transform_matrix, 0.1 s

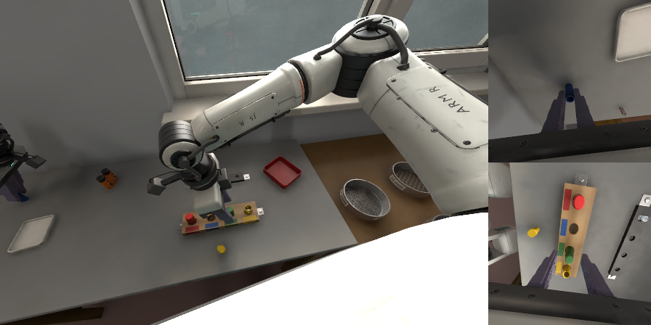R 345 -38 63, -2 -21 -98, 99 -12 0, 50. L 607 588 35, 4 50 -87, -100 8 0, 18. Base. Camera 144 -23 492, 62 -19 -76, -30 -95 0
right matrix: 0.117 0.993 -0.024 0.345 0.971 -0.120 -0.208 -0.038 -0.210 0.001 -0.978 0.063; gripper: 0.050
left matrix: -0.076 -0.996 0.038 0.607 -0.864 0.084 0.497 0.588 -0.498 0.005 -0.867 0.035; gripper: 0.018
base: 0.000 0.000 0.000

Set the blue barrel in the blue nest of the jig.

right matrix: 0.117 0.993 -0.024 0.345 0.971 -0.119 -0.208 -0.038 -0.210 0.001 -0.978 0.069
left matrix: -0.076 -0.996 0.038 0.607 -0.864 0.084 0.497 0.588 -0.498 0.005 -0.867 0.042; gripper: 0.013
